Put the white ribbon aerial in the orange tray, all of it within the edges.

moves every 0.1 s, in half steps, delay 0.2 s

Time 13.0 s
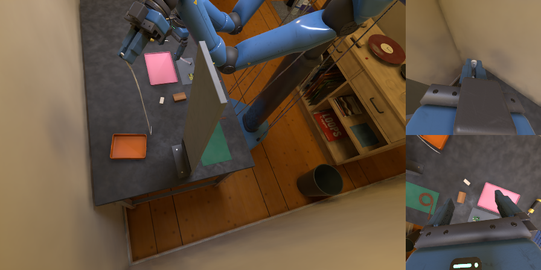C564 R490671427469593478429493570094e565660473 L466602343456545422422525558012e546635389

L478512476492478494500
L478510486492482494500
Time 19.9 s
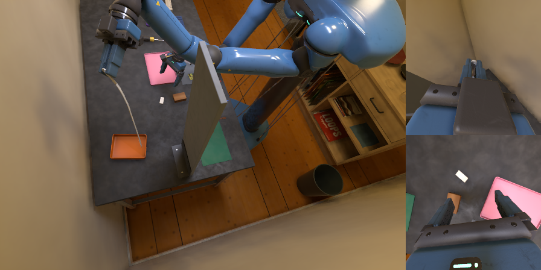C564 R490718427469593478429493570094e565708473 L458606336480539410413536535012e529637389

Re502508501
R500502500
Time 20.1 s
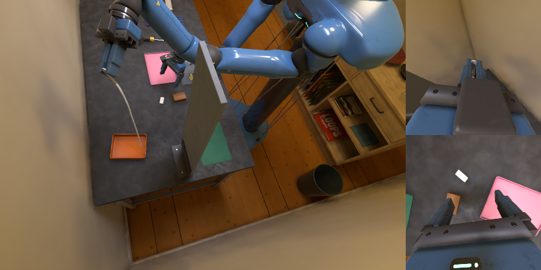C564 R490720426469593478429493570094e565710473 L458606336480539410413536535012e529638389

hold
hold
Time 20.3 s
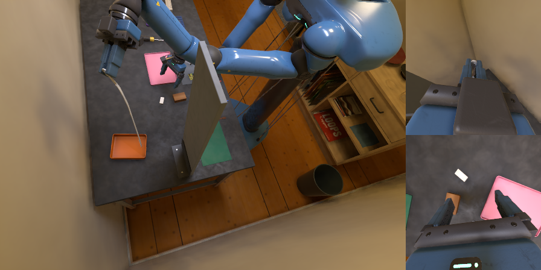C564 R490720427469593478429493570094e565710473 L458607336480539410413536535012e529638389

L500502500
L487512494504504501500
L472526488509508501500
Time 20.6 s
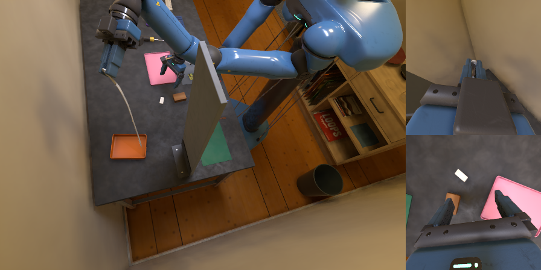C564 R490720426469593478429493570094e565710473 L458607336480539410413536535012e529638389

L462538484512512501500
L461546483513514499500
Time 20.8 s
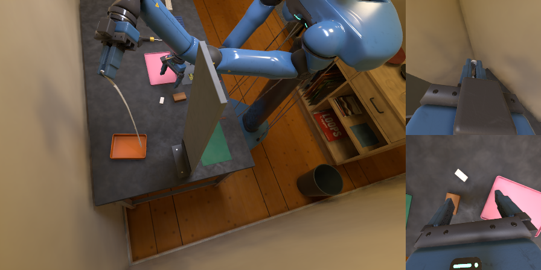C564 R490721427469593478429493570094e565710473 L455609335477541412414534538012e529637388

L461550483512516496500
L464550486513518494500
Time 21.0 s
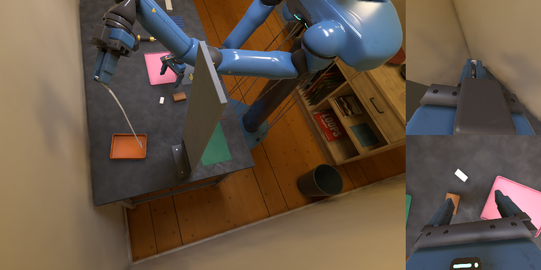C564 R490721426469593478429493570094e565710473 L450615333473545415416533544012e529637385

L472550488513520492500
L478550493512520489500
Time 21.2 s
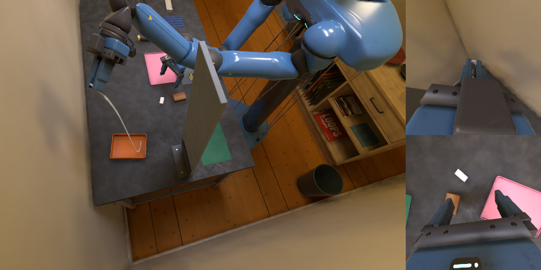C564 R490721426469593478429493570094e565710473 L446620331469550419420532551012e529637383

L485550497512518486500
L489550498510518485500
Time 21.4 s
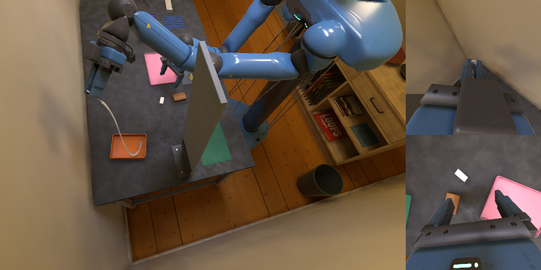C564 R490721426469593478429493570094e565710473 L443626330465555424426533558012e529639381

L494550501508518484500
L499550504507518483500
